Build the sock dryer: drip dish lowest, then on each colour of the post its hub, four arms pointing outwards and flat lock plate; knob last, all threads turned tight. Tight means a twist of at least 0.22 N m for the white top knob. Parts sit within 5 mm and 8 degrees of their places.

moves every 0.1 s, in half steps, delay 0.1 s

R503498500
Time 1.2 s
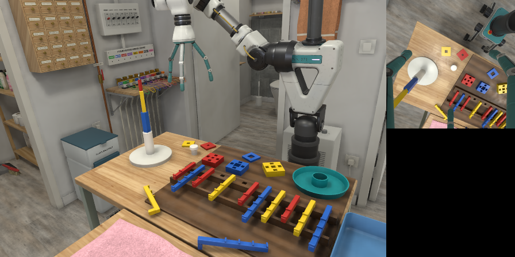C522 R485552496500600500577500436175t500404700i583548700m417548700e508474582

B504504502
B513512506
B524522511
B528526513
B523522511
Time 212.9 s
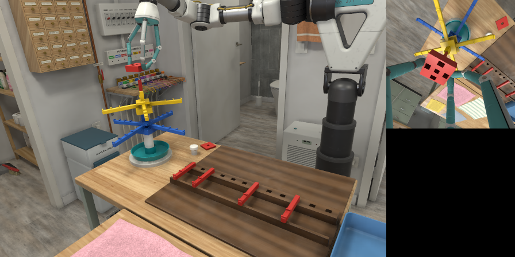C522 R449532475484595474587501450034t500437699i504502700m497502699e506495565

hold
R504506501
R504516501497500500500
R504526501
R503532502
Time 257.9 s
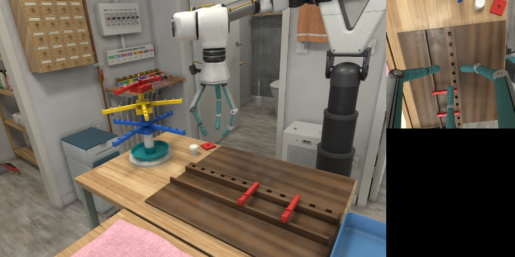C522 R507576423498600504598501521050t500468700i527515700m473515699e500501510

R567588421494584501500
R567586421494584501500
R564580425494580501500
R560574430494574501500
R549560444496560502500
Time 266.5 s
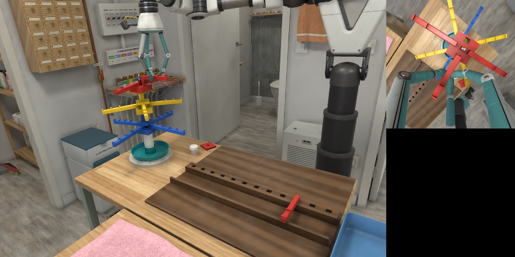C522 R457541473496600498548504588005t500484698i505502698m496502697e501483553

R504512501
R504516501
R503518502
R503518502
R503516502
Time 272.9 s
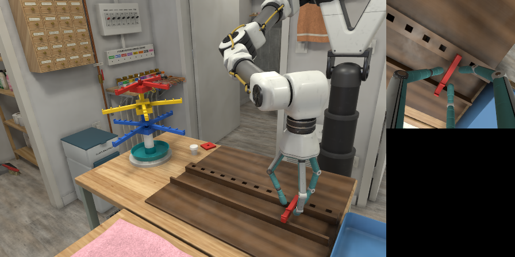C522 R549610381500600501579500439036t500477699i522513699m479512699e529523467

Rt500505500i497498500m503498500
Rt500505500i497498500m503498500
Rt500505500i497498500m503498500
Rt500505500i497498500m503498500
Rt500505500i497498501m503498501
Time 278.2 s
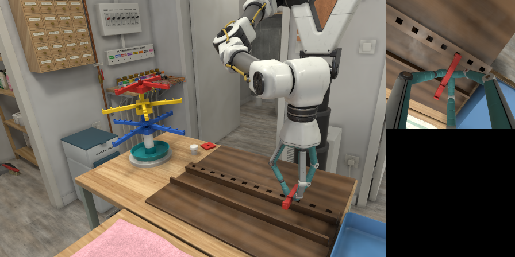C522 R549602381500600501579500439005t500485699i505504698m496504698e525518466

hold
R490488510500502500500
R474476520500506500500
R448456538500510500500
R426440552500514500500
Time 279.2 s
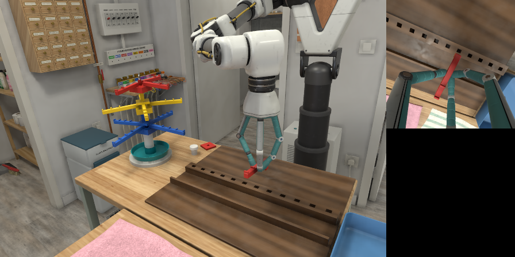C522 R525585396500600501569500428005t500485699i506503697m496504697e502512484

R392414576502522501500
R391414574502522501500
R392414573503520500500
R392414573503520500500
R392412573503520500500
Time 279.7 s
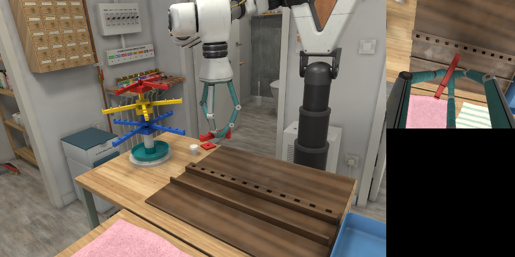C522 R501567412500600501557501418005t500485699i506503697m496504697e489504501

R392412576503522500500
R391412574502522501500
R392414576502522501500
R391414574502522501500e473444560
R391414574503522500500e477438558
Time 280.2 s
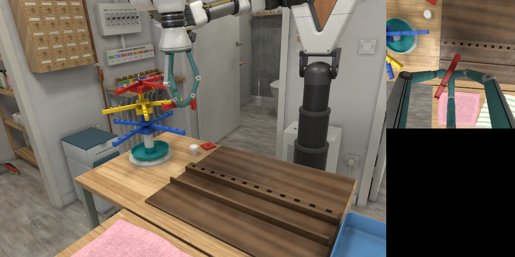C522 R477549428501600502543502410005t500485699i506503697m496504697e481494515

R389416576503522500500
R388424578502526501500
R384436579502530501500
R379450583502538501500
R375464585503542500500
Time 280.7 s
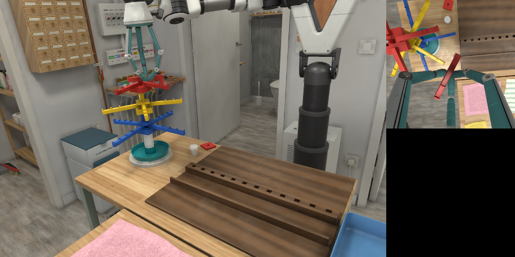C522 R455534443501600503527502404005t500485699i506503697m496504697e478485524

R372478588503548500500
R376490590503552500500
R388496603502554501500
R407498618502554501500t500533486m512476490
R440496625502550501500
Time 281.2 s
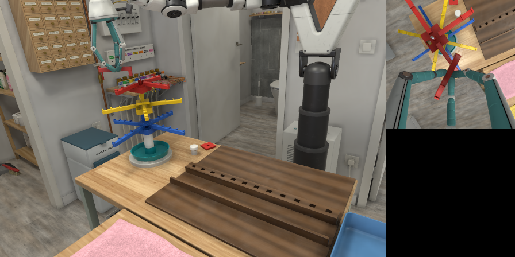C522 R427530462504600503492504400005t500485699i506503697m496504697e477479529

R470496622502548501500
R507500602502542501500
R532506579503536500500
R540528546501528498500
R536546518501524498500
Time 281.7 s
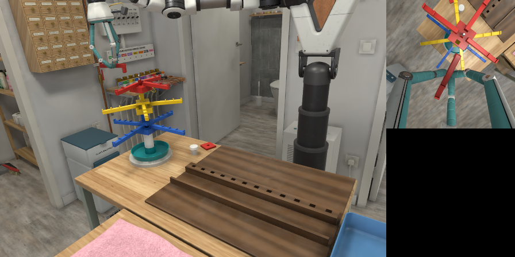C522 R420530485505600503459505409005t500485699i506503697m496504698e477480547

R534550496501516498500
R534540486
R528520487
hold
hold
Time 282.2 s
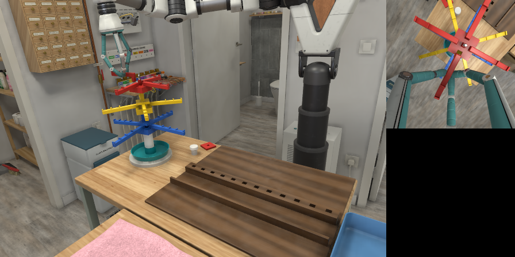C522 R427539487506600503449506414005t500485699i506503697m496504698e478485553

R504498501498500499500
hold
hold
R504498498497502500500
R504502495494504501500
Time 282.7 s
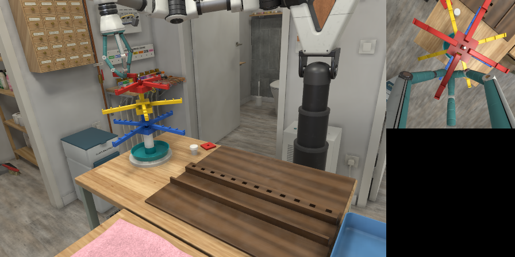C522 R428540486507600502449506414005t500485699i506503697m496504698e478485553

R504504495
R504504498t500534485i489478491
R504506501
R504508501
R504510501
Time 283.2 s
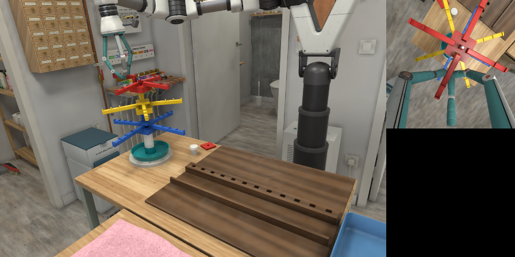C522 R428541485507600500448503415005t500485699i506504698m496504698e478486554

R504512501
R504514501
R504518501
R504518501
R503516500
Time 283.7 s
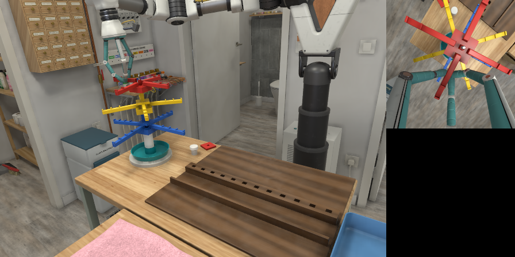C522 R428544485507600500448503415005t500485699i506504698m496504698e478487555

R503510500
hold
hold
hold
R504496501t500526489i492483493m512487493
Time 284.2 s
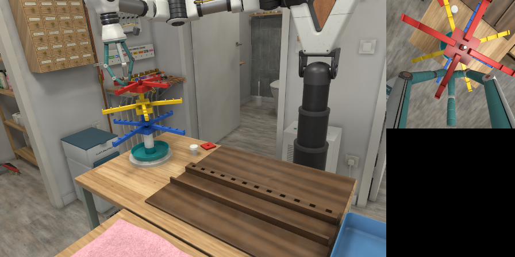C522 R428547485507600500448503415005t500485699i506504698m496504698e479488555

Rt500509497i497494498m503494498
Rt500499500i501500500m499500500
Rt500498500i501500500m498500500
Rt500498500m498500500
Rt500498500i502501500m497500500
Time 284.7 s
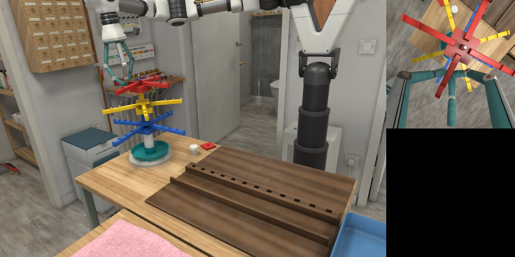C522 R428547485507600500448503415010t500483699i507505698m495506698e479488555

Rt500495500i507504500m492503500
Rt500488500i515508501m484508501
Rt500485500i517509501m481510501
Rt500490500i513507501m486507501
Rt500498501
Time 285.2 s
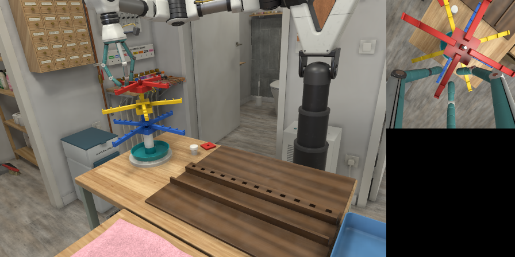C522 R428547485507600500448503415038t500470699i520512699m480513699e479488555

R504488501
R504470501t500502500
R506450499502492501500
R510434500500480503500
R526436503502466504500m499500500
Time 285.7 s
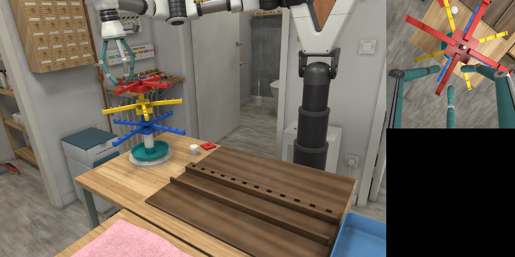C522 R428543486506600500448503414049t500469699i527516699m474516699e478486555

R553454506501454506500
R587476512501444506500
R620490518501432506500
R644496521499422507500
R655502523499416507500
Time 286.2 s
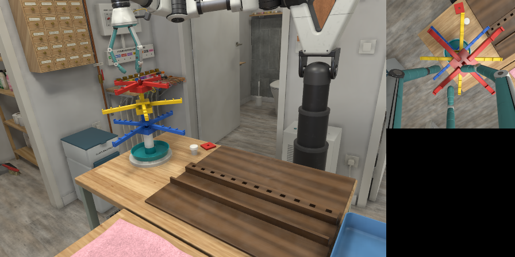C522 R442535488501600502486502401049t500469699i527516699m473516699e481484566

R654510521499414507500
R645524522498412506500
R632544520496412505500
R618562519495412503500
R604582516495412503500
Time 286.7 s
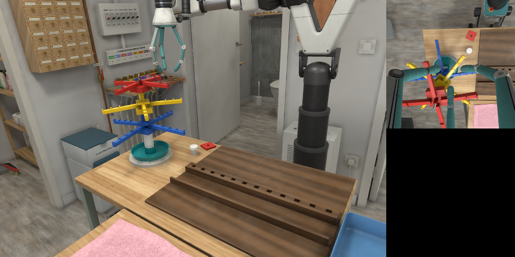C522 R470539492494600500542502409049t500469699i527516699m473516699e485482579

R590600515493412502500
R577618515492412504500
R566632513490414503500
R560640511492414501500
R555644510492412501500
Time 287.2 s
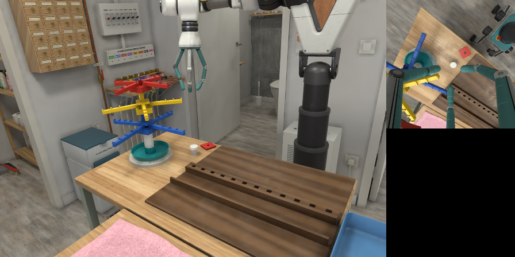C522 R488561495493599491589501454049t500469699i527516699m473516699e491480589

R554644509490412500500
R555646510490412500500
R553640511490416497500
R550632511491420498500
R541612507492432497500
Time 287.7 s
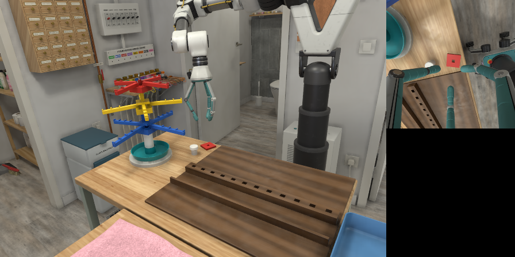C522 R500592496503598483599500516050t500469699i527516699m473516699e491485589

R533584506494448498500e492530478
R523552503496466499500
R512524501
hold
R504500501
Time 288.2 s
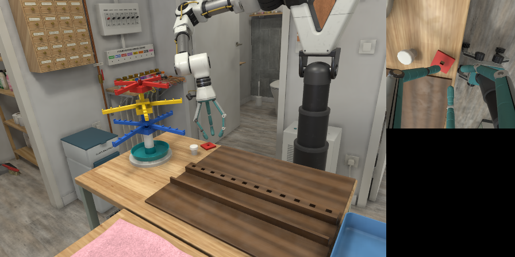C522 R506610497511598481586500551050t500469699i527516699m473516699e490491585

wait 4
R504498498
hold
hold
hold
Rt500489500i492495500m508495500
Rt500482502i491495501m509495501
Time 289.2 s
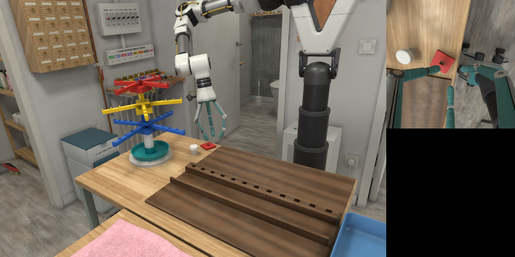C522 R506610497511598481586500551050t500469699i527516699m473516699e490492585

Rt500482501i492495500m509495500
Rt500482500m504498500
Rt500481500
Rt500482499
Rt500488499
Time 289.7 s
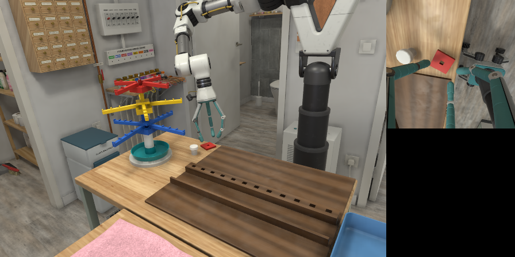C522 R506610497511598481586500551056t500437701i518510699m482510699e490492585

Rt500494499
hold
hold
hold
R503514500t500505500i496498500m504497500
R503532500
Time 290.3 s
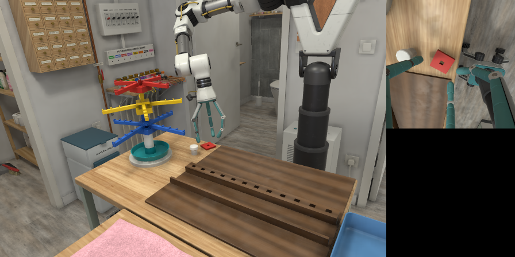C522 R506610497511598481586500551062t500429699i518510699m483510699e490492585

R503544500t500505500m504498500
R503542500t500505500i496498500m504498500
R503526500t500505500m504498500
R506512499t500505500i496498500m504498500
Rt500505500i497498501m504498500
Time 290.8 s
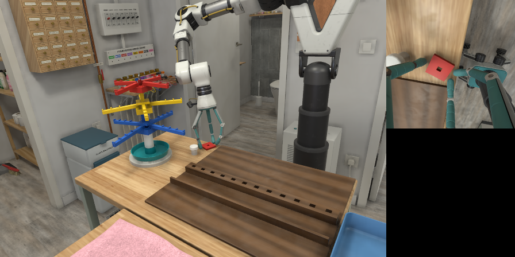C522 R506618497512598481586500551044t500438699i510506698m490506699e489496582

Rt500505500m504498500
Rt500505500i498498501m504497500
R503500500t500505500i498498501m504497500
Rt500505500i497498501m504497500
Rt500501500i497498501m501500500
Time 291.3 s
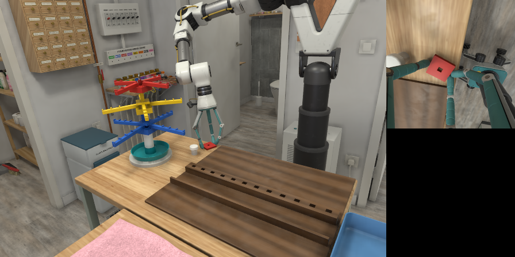C522 R507618497511598481586500551033t500444699i506504699m494503700e489496582

Ri497498500
Rt500507500i494496497m509495496
Rt500519498i482489490m522488489
Rt500529496i471483483m533481481
Rt500531496i469482482m534480480
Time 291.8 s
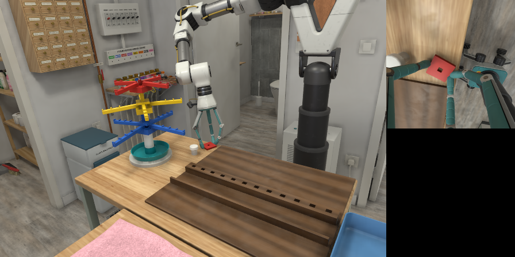C522 R506618497511598481586500551029t500447699i503503698m496503699e489496582

Rt500531496i468481482m535480480
hold
R503496500
R503480500
R503458500
R503422500500508503500
R504392501500516500500
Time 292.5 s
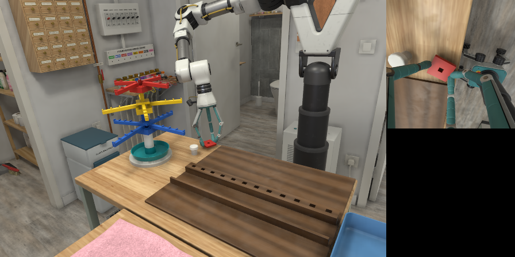C522 R506615497511598481586500551028t500448699i504503699m497503699e489495583

R503366500500526500500
R501352498500532500500
R492344497500534500500
R483344492500534500500
R471346488501534498500
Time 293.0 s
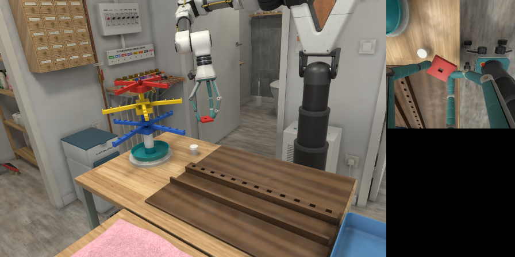C522 R505586496506598479595501532028t500448699i504503699m497503699e493482592

R462348483501536498500
R456350481501536498500
R454350481500536500500
R451352482500534500500
R448354479500536500500
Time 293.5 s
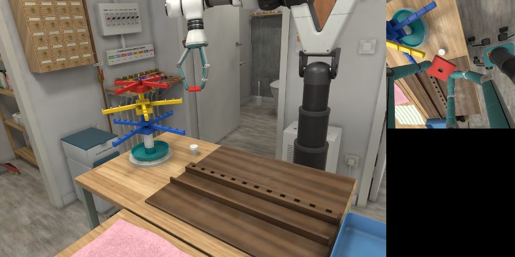C522 R494550493501598478600500503028t500448699i504503699m497503699e496475596

R434366474500538500500
R415382466500540500500
R392412459500540500500
R376440454500540500500e459522432
R366468451500538500500e460520428
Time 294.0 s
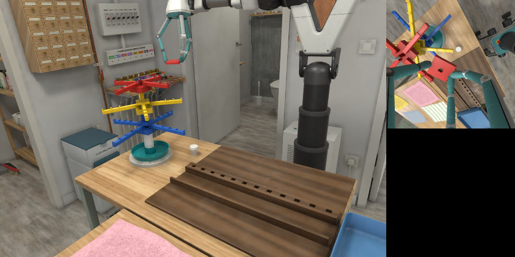C522 R474527485495598479597499475028t500448699i504503699m497503699e489479585

R366486451500536500500e464514426
R384504457500532503500e473514438
R408516466500528503500e480514448
R443528478499522504500
R471534488500516503500
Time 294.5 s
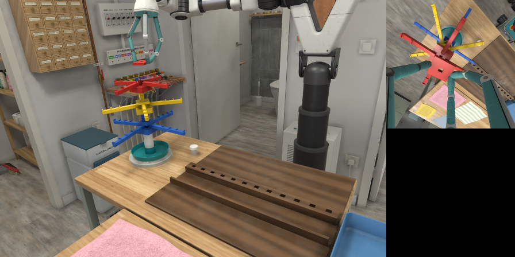C522 R450529477491598481588499453028t500448699i504503699m497503699e483482572

R492526497
hold
R503502500499502502500
R504498501
hold
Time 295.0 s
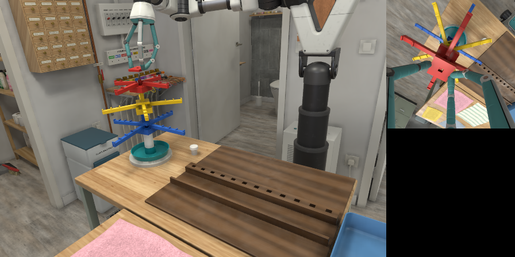C522 R448532476490598481586499450028t500448699i504503699m497503699e483483571

hold
R504500501496500502500
R504504501493500502500
R503514502492500504500
R503522502493500502500
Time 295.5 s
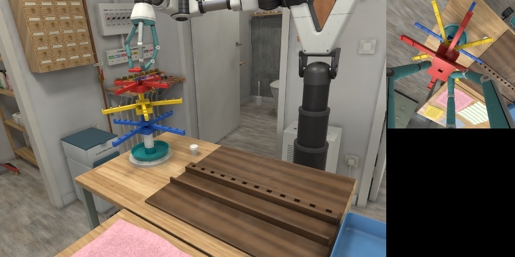C522 R448533476489597478586499450028t500448699i504503699m497503699e484483574

R502532501
R503534500497502500500
R503532500
R506524499499504502500
R504514498499506502500
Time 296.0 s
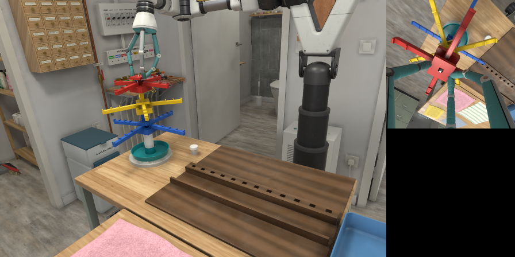C522 R448540476488596476586498449028t500448699i504503699m497503699e485484577

R504508498500510500500
R502504497500510500500
R502504497500510500500
hold
R503500500500504500500
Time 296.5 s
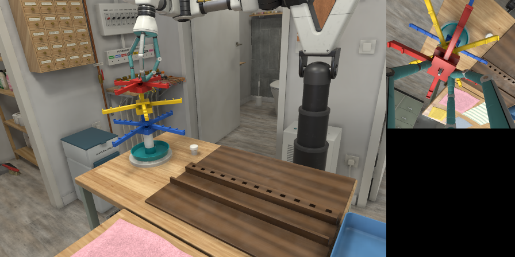C522 R448542476486596477582498443028t500448699i504503699m497503699e485484576

hold
hold
hold
R504498501
Rt500522497i475485487m526484486
Rt500508499i491495496m509494496
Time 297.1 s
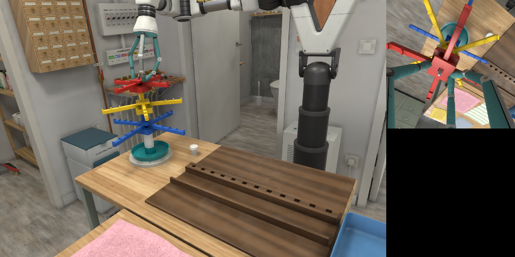C522 R448542476486596477582498443028t500448699i504503699m497503699e485484576

R503496500t500499500i501500500m499500500
Rt500499500i501500500m499501500
R503496500t500499500i502501500m499501499
Rt500498500i502501500m499501499
R504494501t500495500i507503500m495502500
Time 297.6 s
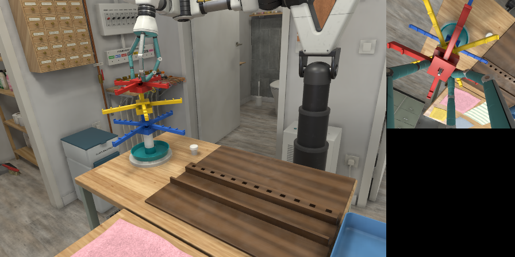C522 R448542476486596477582498443034t500446699i506505699m494505699e485484576

R504480501t500489500i519509500m485508500
R504462501t500486501i531516500m476513501
R503450500t500484501i531517500m470516500
R504450498t500484500i527516500m469517500
R503464500t500484500i521512500m474514499
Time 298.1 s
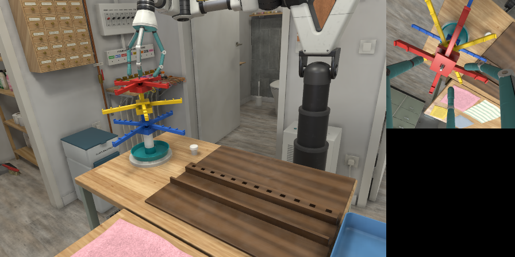C522 R448537476486596477582498443092t500427700i539522699m466520700e484484576

Rm483509499
Rt500497500i507504500
Rt500502500
R506496499t500504500
Rt500504500
Rt500504500
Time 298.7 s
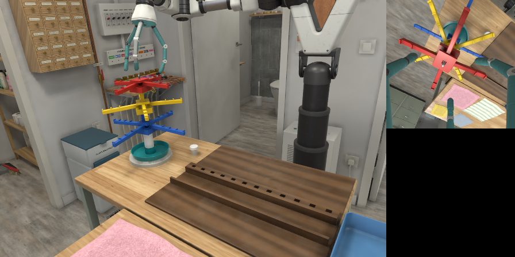C522 R448533476486596477582498443128t500417700i556532699m444532699e484483575

Rt500504500
Rt500504500
Rt500504500
Rt500504500
Rt500505500
Rt500505500
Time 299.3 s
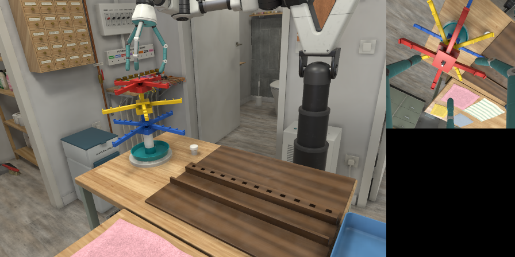C522 R448533476486596477582498443122t500425700i556532699m444532699e484483575

Rt500505500
Rt500504500
Rt500501500i499500500m502500500
R504488501500494500500t500505500i494497500m507497500
R504472501501484498500t500510500i490494500m511494500
R513452506500468497500t500512500i490494500m511493500
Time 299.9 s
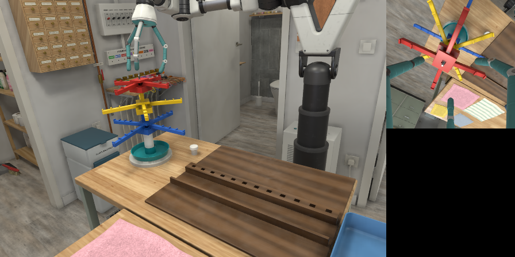C522 R448533476486596477582498443116t500432700i554532699m446531699e484483575

R533442510502450494500t500512500i490494500m511493500
R561448520502436494500t500512500i490494500m511494500
R595466531505424494500t500512500i490494500m505498500
R620482538505418494500t500512500i496497500m504498500
R636492543506414492500t500505500i496498500m503498500
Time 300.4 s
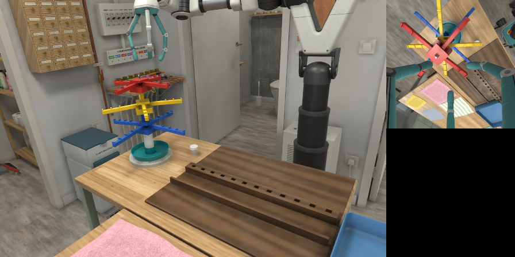C522 R457524478498597476597496476077t500452700i538522699m463521699e484482576

R643496544509414492500t500505500i498499500
R645498542509412492500t500504499i494497499m505497499
R646498541511412493500t500510498i487492497m512493498
R646498541509412495500t500501500i501500500m499500500
R636510538511412496500t500498501m496502501
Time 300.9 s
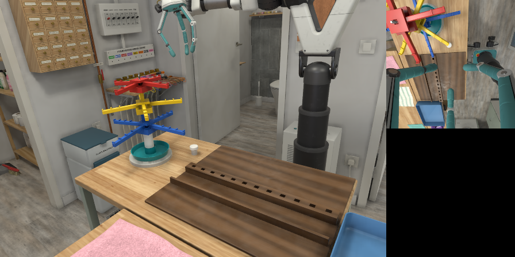C522 R490523489517598488589490544052t500465698i527515698m472516698e487480582

R619526533510412497500
R590560522511412499500e489516476
R560592511510412500500t500499500
R533622503512412501500
R517640498510412503500
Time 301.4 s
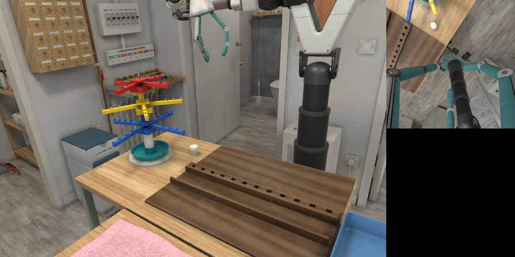C522 R511535496518598508544485589066t500461699i534519699m466519699e484485574

R510648497509414505500
R510650497508414506500
R508650499505412507500
R510650500504412508500
R508650499503412510500
